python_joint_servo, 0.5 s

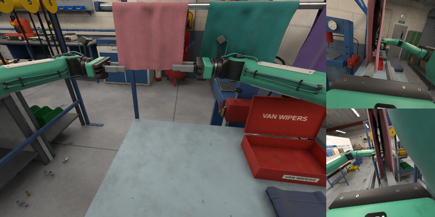R joints 106 28 -103 76 17 44 88, 694 43 439, -1 100 1, 100 1 0, 30. L joints 114 51 -117 74 18 70 85, 679 236 430, 1 -100 1, -100 -1 -1, 30. Torso joints 609. Base. Head 8 32. Camera 145 14 601, 84 12 -53, 14 -99 0
right.servo_j([1.849, 0.489, -1.791, 1.328, 0.293, 0.768, 1.529])
right.gripper.move(0.030)
left.servo_j([1.989, 0.886, -2.042, 1.298, 0.315, 1.223, 1.488])
left.gripper.move(0.030)
torso.move(0.609)
base.move(0.000, 0.000, 0.000)
head.move(0.139, 0.559)

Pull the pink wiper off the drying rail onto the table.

right.servo_j([1.849, 0.487, -1.792, 1.324, 0.293, 0.770, 1.531])
right.gripper.move(0.000)
left.servo_j([1.987, 0.884, -2.041, 1.296, 0.317, 1.224, 1.488])
left.gripper.move(0.000)
